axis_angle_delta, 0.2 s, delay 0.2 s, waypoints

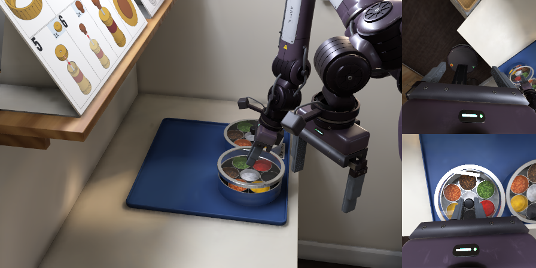R 166 -518 102, 26 -22 -94, -65 -76 0, 23. L 369 -72 397, 0 0 -100, 0 -100 0, 110. Base. Camera 880 387 908, -44 -72 -54, -86 52 1

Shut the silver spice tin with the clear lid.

right position: 0.1 -0.1 -1.5; rotation: -0.32 0.17 -0.93 0.7; gripper: 0.0
left position: 0.0 0.0 0.0; rotation: -0.70 -0.71 -0.05 0.1
base: 0.0 0.0 0.0
